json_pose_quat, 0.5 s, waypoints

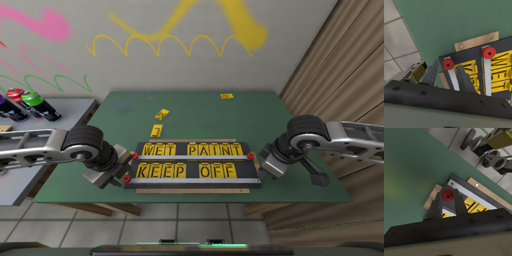R 284 -241 71, 0 0 -100, -71 70 0, 24. L 272 231 54, 0 0 -100, 87 -50 0, 41. Base. Head 0 50. Camera 117 0 494, 65 0 -76, 0 -100 0
{"right": {"position": [0.284, -0.241, 0.071], "rotation": [0.001, 0.385, -0.923, 0.000], "gripper": 0.024}, "left": {"position": [0.272, 0.231, 0.054], "rotation": [0.000, -0.865, -0.501, 0.002], "gripper": 0.041}, "base": [0.000, 0.000, 0.000], "head": [-0.001, 0.868]}

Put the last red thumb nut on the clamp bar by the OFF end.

{"right": {"position": [0.272, -0.236, 0.047], "rotation": [0.001, 0.499, -0.866, 0.001], "gripper": 0.000}}
